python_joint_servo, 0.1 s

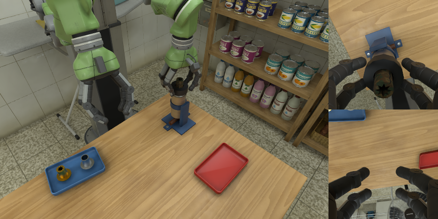R joints 7 -9 77 61 49 -132 -42, 588 -259 250, 42 -4 -91, 11 99 0, 38, tips 18 -27 146, 18 27 146, -18 27 146, -18 -27 146. L joints -23 7 82 16 48 -132 146, 538 3 166, 0 0 -100, -27 -96 0, 51, tips 19 34 146, 18 -33 146, -18 -32 146, -18 34 146. Torso joints 780. Base. Camera 953 -398 625, -55 45 -70, 63 78 0
right.servo_j([0.123, -0.154, 1.351, 1.068, 0.848, -2.299, -0.734])
right.gripper.move(0.038)
right.move_thumb(0.018, -0.027, 0.146)
right.move_index(0.018, 0.027, 0.146)
right.move_middle(-0.018, 0.027, 0.146)
right.move_ring(-0.018, -0.027, 0.146)
left.servo_j([-0.404, 0.130, 1.434, 0.271, 0.844, -2.310, 2.548])
left.gripper.move(0.051)
left.move_thumb(0.019, 0.034, 0.146)
left.move_index(0.018, -0.033, 0.146)
left.move_middle(-0.018, -0.032, 0.146)
left.move_ring(-0.018, 0.034, 0.146)
torso.move(0.780)
base.move(0.000, 0.000, 0.000)

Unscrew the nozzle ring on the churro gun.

right.servo_j([0.123, -0.155, 1.350, 1.069, 0.847, -2.298, -0.734])
left.servo_j([-0.403, 0.125, 1.381, 0.354, 0.878, -2.357, 2.091])
left.move_thumb(0.019, 0.034, 0.147)
left.move_index(0.018, -0.034, 0.146)
left.move_middle(-0.018, -0.034, 0.146)
